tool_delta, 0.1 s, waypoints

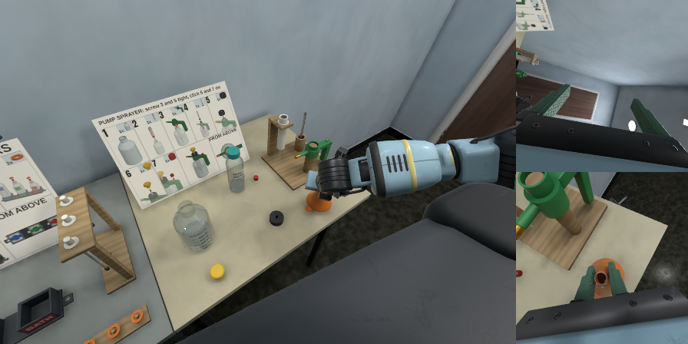R 203 554 438, 15 85 51, 97 -2 -26, 23. L -346 116 208, 47 -21 86, -24 -96 -10, 110. Base. Head -24 47. Camera 1385, 0 74 68, 100 0 0

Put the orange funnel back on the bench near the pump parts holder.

R492500513500500500494 L500500499500500500500 B500501500 E504500
